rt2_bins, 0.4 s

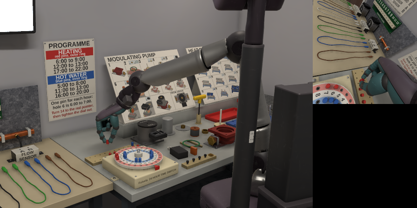R 375 418 94, 0 -1 -100, 43 90 0, 0, tips 15 37 124, 16 57 125, 6 44 66, -10 40 58, -21 40 53. Base. Camera -823 703 585, 89 -35 -28, -36 -93 1

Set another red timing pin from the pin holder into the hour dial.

0 67 119 123 129 128 184 255 128 128 128 128 128 128 128 128 126 127 129 127 128 129 127 128 128 128
